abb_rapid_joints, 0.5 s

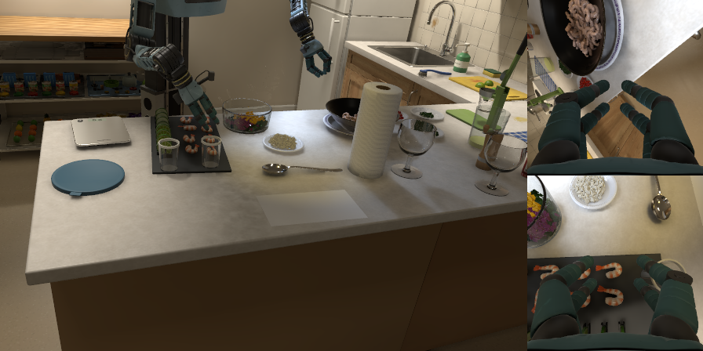R joints 16 21 19 83 47 -91 23, 527 -363 1034, 37 44 -82, 77 -64 1, 56, tips 19 -36 131, 19 37 131, -19 36 131, -19 -35 131. L joints 70 70 -96 118 34 -59 77, 512 307 1073, 57 12 -81, -80 -13 -58, 15, tips 19 16 131, 19 -15 131, -19 -16 131, -19 15 131. Torso joints 913. Base. Camera 1470 -1326 1570, -52 71 -47, 77 63 9
T_ROB_R: MoveAbsJ [15.7,21.4,18.8,82.6,47.2,-91.2,23.3], vmax, fine, tool0;
T_ROB_R: g_MoveTo 56.1;
T_ROB_R: Set_thumb [18.7,-35.7,131.4];
T_ROB_R: Set_index [18.6,36.5,131.5];
T_ROB_R: Set_middle [-18.6,35.8,131.2];
T_ROB_R: Set_ring [-18.6,-35.4,131.2];
T_ROB_L: MoveAbsJ [69.6,70.2,-95.6,117.6,34.4,-59.4,76.7], vmax, fine, tool0;
T_ROB_L: g_MoveTo 14.7;
T_ROB_L: Set_thumb [18.5,15.7,131.1];
T_ROB_L: Set_index [18.6,-15.1,131.2];
T_ROB_L: Set_middle [-18.6,-15.7,131.0];
T_ROB_L: Set_ring [-18.6,15.3,130.8];
Set_torso [912.9];
Set_base [0.0,0.0,0.0];

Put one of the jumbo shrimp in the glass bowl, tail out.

T_ROB_R: MoveAbsJ [32.4,24.5,-5.8,60.3,40.0,-93.7,-2.4], vmax, fine, tool0;
T_ROB_R: g_MoveTo 53.9;
T_ROB_R: Set_thumb [18.7,-34.7,131.4];
T_ROB_R: Set_index [18.6,35.5,131.5];
T_ROB_R: Set_middle [-18.6,34.9,131.2];
T_ROB_R: Set_ring [-18.6,-34.4,131.2];
T_ROB_L: MoveAbsJ [69.6,70.3,-95.6,117.8,34.4,-59.4,76.8], vmax, fine, tool0;
T_ROB_L: Set_thumb [18.5,16.0,131.2];
T_ROB_L: Set_index [18.6,-15.5,131.0];
T_ROB_L: Set_middle [-18.6,-15.8,130.9];
T_ROB_L: Set_ring [-18.6,15.7,130.7];
Set_base [0.1,-0.1,0.0];
